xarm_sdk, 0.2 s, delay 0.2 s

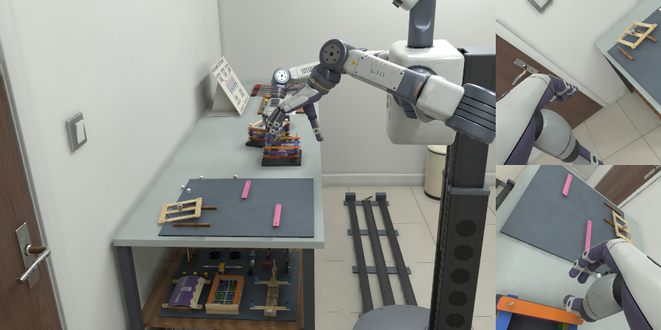R 524 -303 145, 1 0 -100, 15 99 0, 24, tips 15 27 125, 24 66 126, 6 66 125, -10 41 66, -21 39 59. L 374 388 368, 0 0 -100, -100 0 0, 96, tips 15 12 123, 21 -106 124, 4 -106 125, -13 -107 122, -28 -104 102. Base. Camera 236 1556 761, 20 -91 -37, -98 -20 -6
right.set_servo_cartesian([524.2, -303.0, 144.7, 179.9, 0.5, 171.6])
right.set_gripper_position(216)
right.move_thumb(15.3, 26.7, 124.7)
right.move_index(24.1, 66.3, 125.5)
right.move_middle(6.4, 66.1, 125.3)
right.move_ring(-10.0, 40.7, 65.8)
right.move_little(-21.1, 39.2, 59.3)
left.set_servo_cartesian([373.8, 388.3, 367.7, -180.0, 0.0, -90.0])
left.set_gripper_position(850)
left.move_thumb(15.1, 12.0, 123.1)
left.move_index(21.1, -105.7, 124.2)
left.move_middle(4.0, -106.2, 125.3)
left.move_ring(-12.5, -106.9, 121.5)
left.move_little(-28.1, -104.4, 102.2)
base.move(0.0, 0.0, 0.0)

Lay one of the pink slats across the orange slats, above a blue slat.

right.set_servo_cartesian([542.2, -247.5, 137.0, 180.0, 0.2, 153.9])
right.set_gripper_position(215)
right.move_thumb(14.6, 26.5, 124.8)
right.move_index(24.2, 66.1, 125.7)
right.move_middle(6.4, 65.9, 125.2)
right.move_ring(-10.1, 40.7, 65.8)
right.move_little(-20.7, 39.3, 59.3)
left.set_servo_cartesian([374.0, 388.1, 367.7, -180.0, 0.0, -90.0])
